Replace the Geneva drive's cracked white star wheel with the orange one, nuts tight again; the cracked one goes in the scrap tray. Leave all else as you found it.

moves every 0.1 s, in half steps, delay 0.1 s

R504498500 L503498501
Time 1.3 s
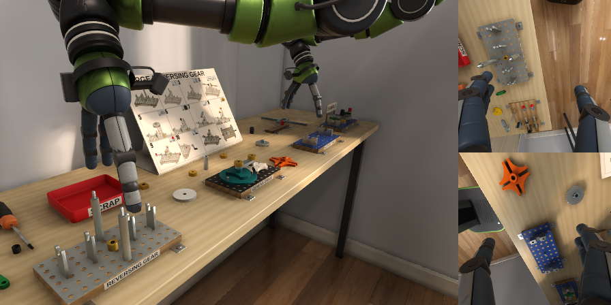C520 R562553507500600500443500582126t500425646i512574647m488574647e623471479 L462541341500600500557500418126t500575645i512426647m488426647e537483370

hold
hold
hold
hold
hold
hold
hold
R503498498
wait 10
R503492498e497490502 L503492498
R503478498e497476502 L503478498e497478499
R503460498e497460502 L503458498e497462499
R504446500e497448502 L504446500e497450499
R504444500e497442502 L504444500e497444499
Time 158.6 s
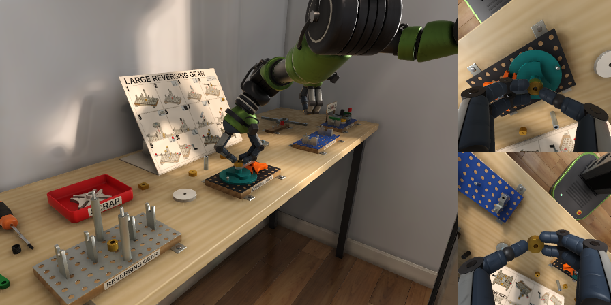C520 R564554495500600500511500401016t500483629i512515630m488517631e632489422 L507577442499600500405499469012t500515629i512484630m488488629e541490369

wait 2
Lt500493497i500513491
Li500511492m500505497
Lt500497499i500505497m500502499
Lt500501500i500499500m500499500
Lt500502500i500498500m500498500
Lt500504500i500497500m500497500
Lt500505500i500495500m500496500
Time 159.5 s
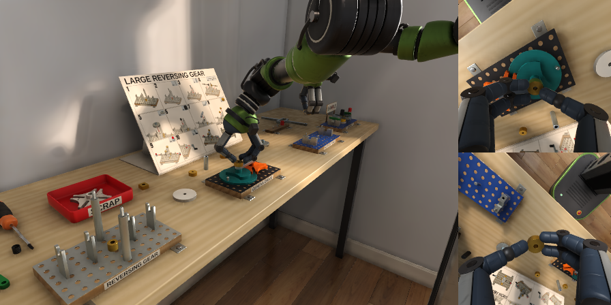C520 R564554495500600500511500401016t500483629i512515630m488517631e632489422 L507576442499600500405499469013t500516629i512484630m488488629e541490369

Lt500509500i500492500m500490500
Li500494500m500490501
hold
Lm500496501
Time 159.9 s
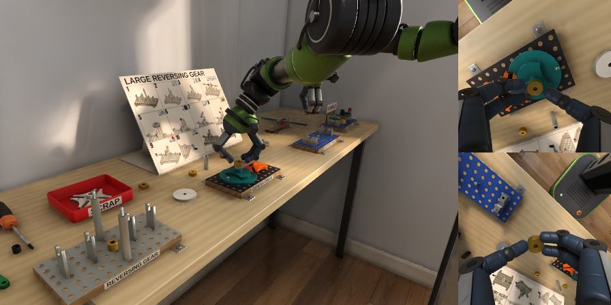C520 R564554494500600500511500401016t500483629i512515630m488517631e632489422 L507576442499600500405499469029t500524629i512477630m488479629e541490368

Li500499501
R492498491 L498490497502498499500
R478498478 L495478491501498497500
R449498456 L485448470
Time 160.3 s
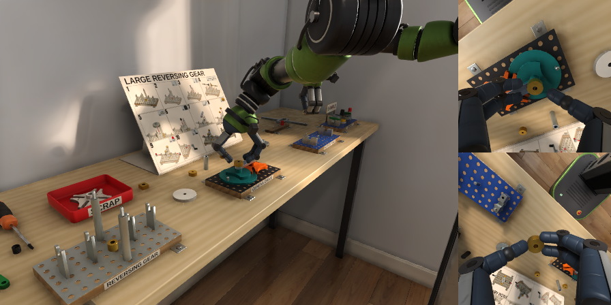C520 R563554494500600500511500401016t500483629i512515630m488517631e632489423 L507575442500600500405500469034t500526629i512475631m488476630e541490368

R421500430500498500500 L472420443
R397506409500484500500t500502500 L453400407
R384518398500466500500 L439398378
R378544393500436500500t500503499m500495497 L429420361
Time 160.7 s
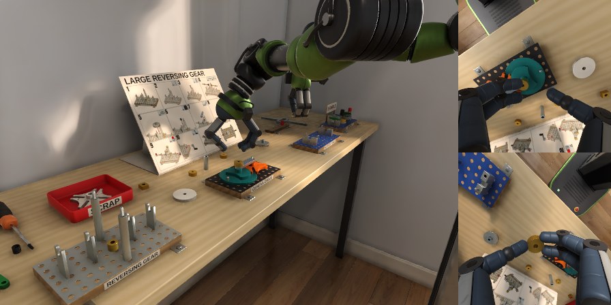C520 R548555481501600500518500402016t500482630i512515630m488516631e630490430 L500561430501600501405501469034t500526629i512475631m488476630e544492354

R375574392498406501500t500504498i500497498 L427448353
R378586393498384501500 L426474351
R380580396497376502500 L427490353
R398560411498390504500 L431496360
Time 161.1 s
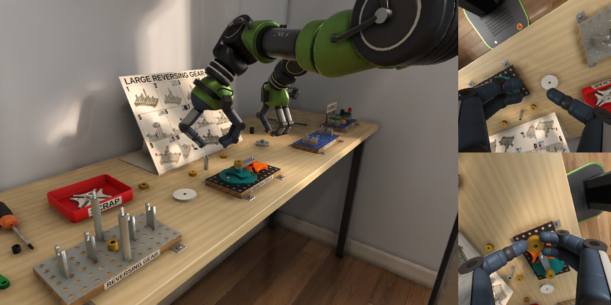C520 R528567463502600500569499428016t500482629i512515630m488516630e622492436 L488555406501600501405502469034t500526629i512475631m488476630e552491340

R420540433498414504500 L437500370
R451528459500444504500 L452500401
R475524480499470503500 L468500433
R493522492 L484500465
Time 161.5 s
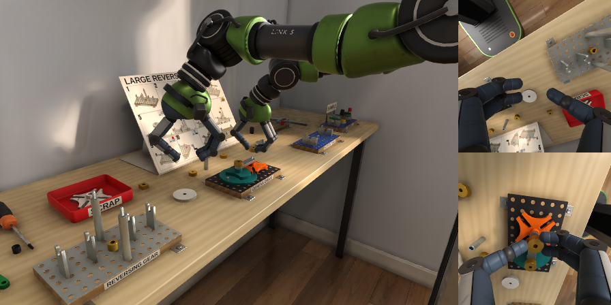C520 R517574454501600501592500460016t500482629i512515630m488516630e615492437 L479555388501600501405501469034t500526629i512475631m488476630e560490337

R499516498t500503499i500498499m500496498
hold
hold
hold
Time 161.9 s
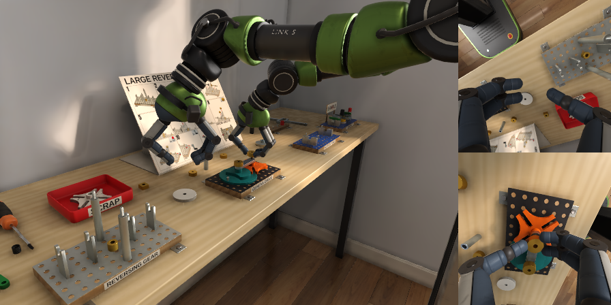C520 R517576454500600500592500462016t500482630i512515630m488516630e614492437 L478555386501600500405501469034t500526629i512475631m488476630e561490338

Rm500497498
hold
hold
L503498501
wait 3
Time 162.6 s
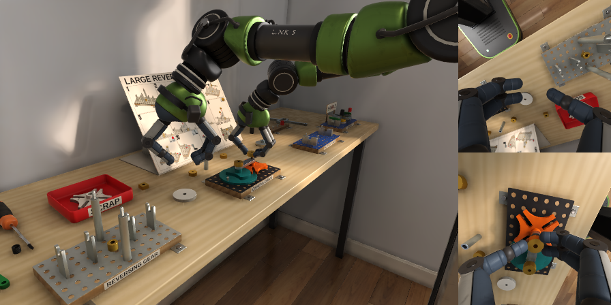C520 R517576454500600500592500461017t500482630i512515630m488517630e614492437 L478555386501600500405501469034t500526629i512475631m488476630e561490338

R503498501
R504500502
R504502502
R503506501
R502508499501500502500
R502510499
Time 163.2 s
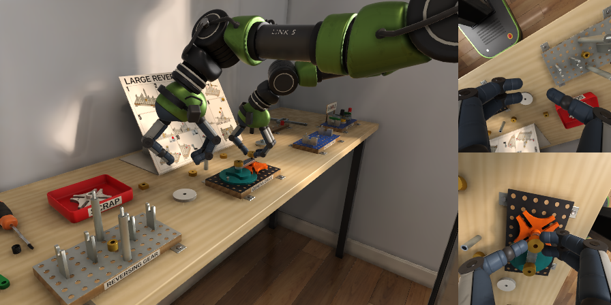C520 R517576454500600500592500461017t500482630i512515630m488517630e614492437 L478555386501600500405501469034t500526629i512475631m488476630e561490338

hold
Rt500504498m500496499
Rt500503498i500498499
Rt500504498
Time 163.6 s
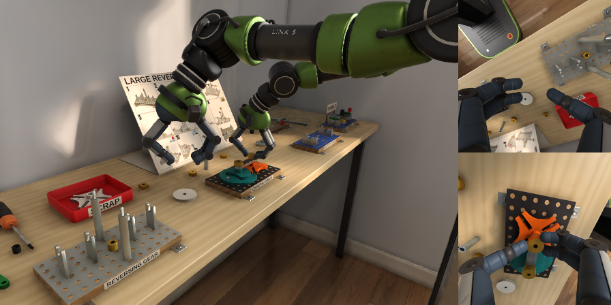C520 R517578454500600500592500461017t500482629i512516630m488517630e614492437 L478555386501600500405501469034t500526629i512475631m488476630e561490338

Rt500504497i500497499
Rt500505497m500495498
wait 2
R502500499500532500500
R502500499500566500500
R501500497500596500500t500504498
R501500497500620500500
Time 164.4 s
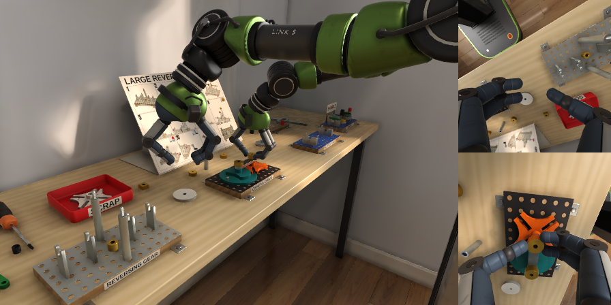C520 R517578454500600500582499443016t500482629i512515630m488517630e611492437 L478555386501600500405501469034t500526629i512475631m488476630e561490338

R502500499501638502500t500505498
R502500499503652501500m500496499
R502498499503658501500
R502498499502658499500
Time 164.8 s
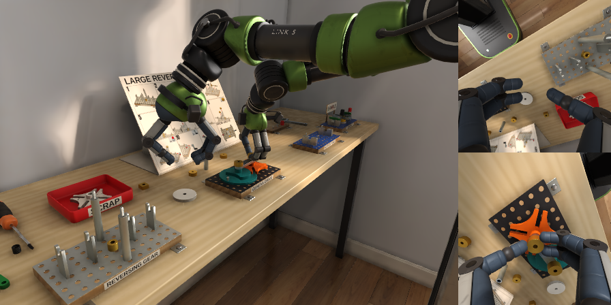C520 R517578454500600499531499405016t500482629i512515630m488516630e604491437 L478555386501600500405501469034t500526629i512475631m488476630e561490338

R502498499502658499500
R502498499501658497500
R501498497499658498500
R501498497499658498500
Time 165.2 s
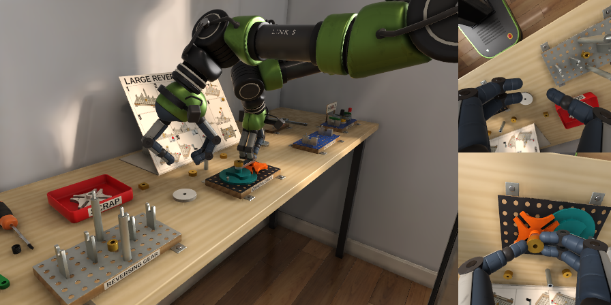C520 R517578454498600500445499417016t500482629i512516630m488516630e588488438 L478555386501600500405501469034t500526629i512475631m488476630e561490338

R501498497499658498500
R501498497497658499500
R501498497497658499500
R501498497497658499500
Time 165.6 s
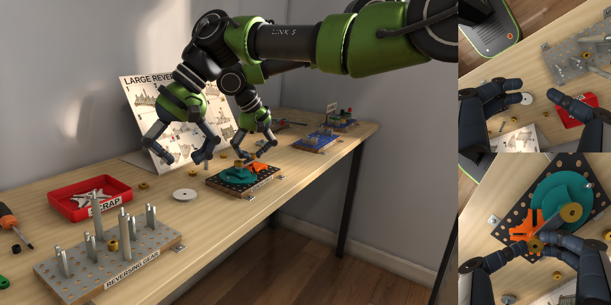C520 R517578454498600501400498502016t500482629i512515630m488516631e578485443 L478555386501600500405501469034t500526629i512475631m488476630e561490337

R501498497496658500500
R501498497496658500500
R500500500496658500500
R500500500497658499500
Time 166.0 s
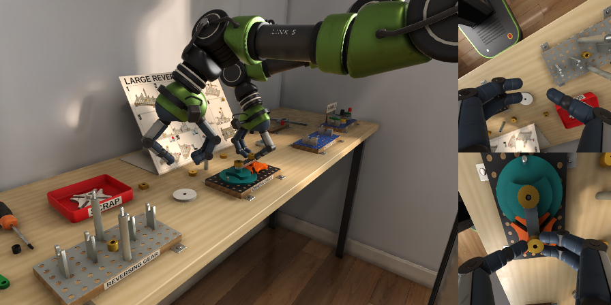C520 R517578454499600501440499580016t500482629i512515630m488516631e584487446 L478555386501600500405501469034t500526629i512475631m488476630e561490337

R500500500498658501500
R500498500498658501500
R502498499498658501500t500504498
R502500499498658501500t500505498
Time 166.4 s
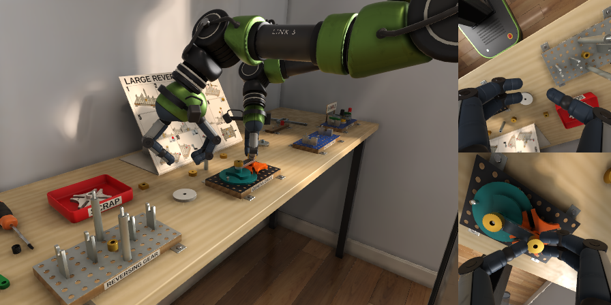C520 R517578454500600501525499597016t500482629i512515630m488517631e599491443 L478555386501600500405501469034t500526629i512475631m488476630e561490337

R502500499499654503500t500504498m500496498
R502498499499640503500
R502498499499624503500t500505498
R502500499501600502500t500504498m500497498
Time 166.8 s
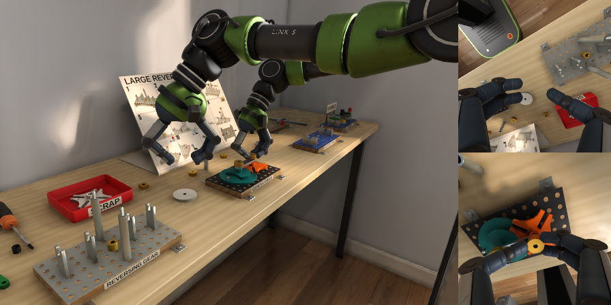C520 R517578454501600500590499544016t500482629i512516630m488517631e611492438 L478555386501600500405501469034t500526629i512475631m488476630e561490337

R502500499501540502500t500501499i500499499m500499499
R502498496501474502500t500499500i500501500m500501500
R502498496501420502500t500498500i500502500m500502500
R503500498503384501500t500497500i500503500m500504500
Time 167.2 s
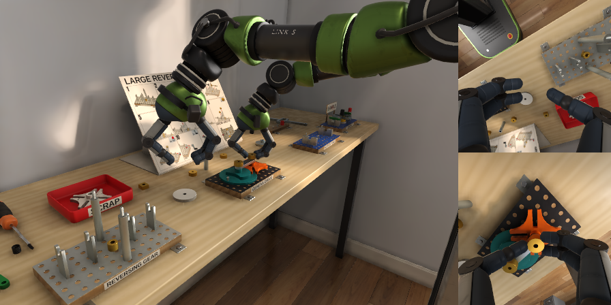C520 R517578454500600500596500526018t500481629i512517630m488517631e611492438 L478555386501600500405501469034t500526629i512475631m488476630e561490338

R501500497501362502500t500496500i500504500m500505500
R502498499500348500500t500493500i500507500m500506500
R499496498498344501500t500495500
R502496499499342498500m500503500
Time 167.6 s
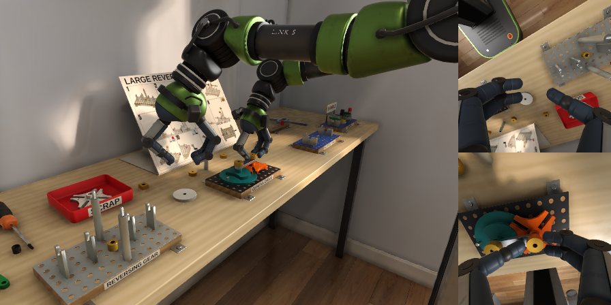C520 R517578454500600501551499586030t500475629i512522630m488523631e600491442 L478555386501600500405501469034t500526629i512475631m488476630e561490338

R502498499499342498500
R504498500501342497500
R504498500501342497500
R504498500501342497500
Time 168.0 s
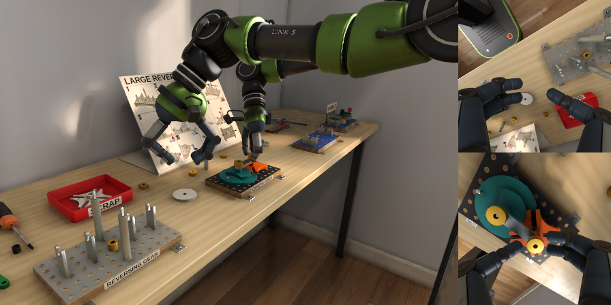C520 R517578454498600501465499594034t500474629i512525630m488525631e586487446 L478555386501600500405501469034t500526629i512475631m488476630e561490337

R503496501501342497500
R503496501502342496500
R503498501502344496500
R504498500502344496500
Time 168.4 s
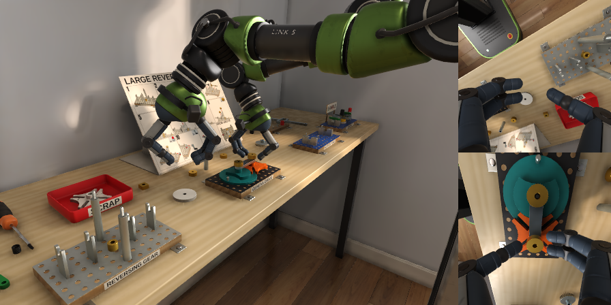C520 R517578454498600500405498530034t500474629i512525630m488525631e578485444 L478555386501600500405501469034t500526629i512475631m488476630e561490337

R502498499501344497500
R502498499502342499500
R503498501502342499500
R503498501502342499500
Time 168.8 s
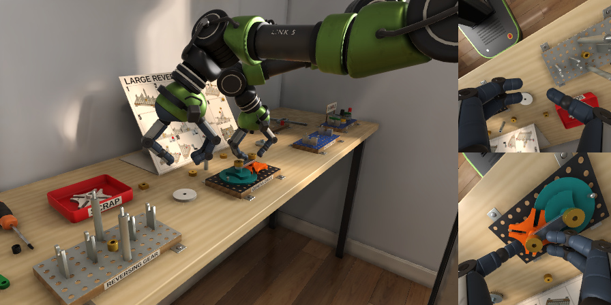C520 R517578454499600500417499445034t500474629i512525630m488525631e583487439 L478555386501600500405501469034t500526629i512475631m488476630e561490337

R504498502502342499500
R503498501502344499500
R503498501503344501500
R502498499501344502500
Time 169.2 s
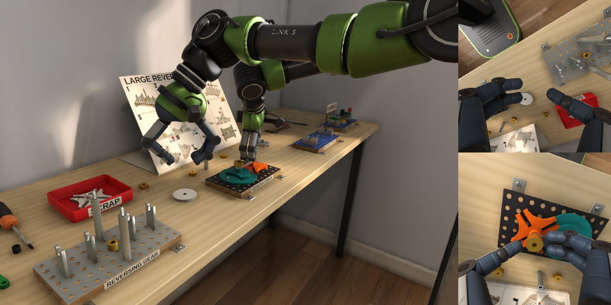C520 R517578454500600499480499402034t500474629i512525630m488525631e594490437 L478555386501600500405501469034t500526629i512475631m488476630e561490337

R502500499501346502500t500504500i500496500m500496500
R502500499499360503500t500512500i500488500m500488500
R502498499499376503500m500488500
R500498500500394504500t500501500i500499500m500499500
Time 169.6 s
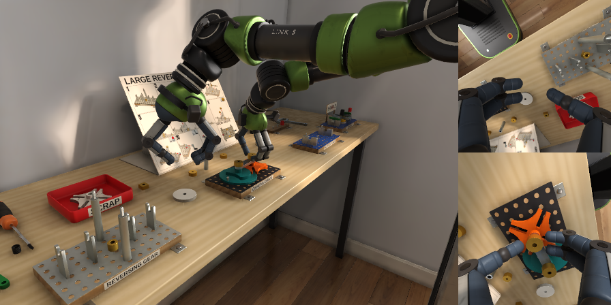C520 R517578454502600500569499428021t500480630i512518631m488518631e610492437 L478555386501600500405501469034t500526629i512475631m488476630e561490338

R500498500500428504500t500501498i500501499m500501499
R500498500500462504500t500503496i500500498m500500498
Ri500498498
Rt500505498i500496498m500496498
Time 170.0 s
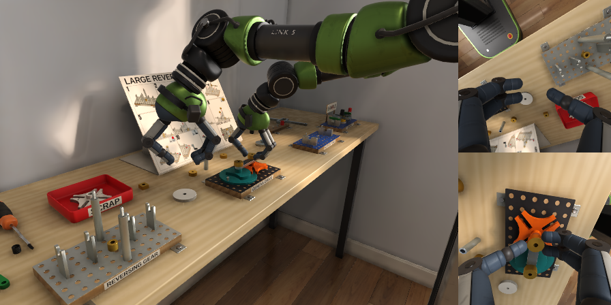C520 R517578454500600501592500461018t500482628i512518630m488517630e614492437 L478555386501600500405501469034t500526629i512475631m488476630e561490337

Rt500504499i500496499
R502500499500500500500
R503500498500518500500t500505498i500495498m500495498
R503500498499548498500m500496498
